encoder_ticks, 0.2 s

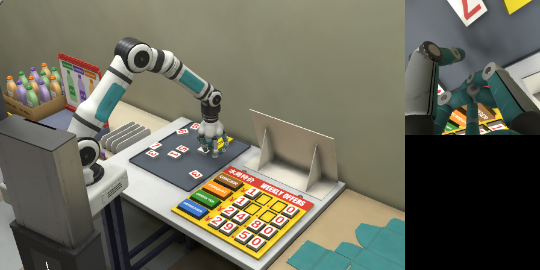R joints 21 37 98 0 45 77, 584 -195 59, -1 1 -100, -14 -99 -1, 51, tips 0 -30 147, -14 4 117, 20 28 147, -21 28 147, 20 7 91. Torso joints 666. Base. Camera -870 -1069 1173, 72 45 -52, 51 -86 -4
2283,2475,3157,2052,2565,2923,51,0,-30,147,-14,4,117,20,28,147,-21,28,147,20,7,91,666,0,0,2048

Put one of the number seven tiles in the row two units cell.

2232,2501,3114,2054,2577,2972,51,0,-31,146,-17,6,113,20,28,147,-20,28,147,20,7,93,666,0,0,2048
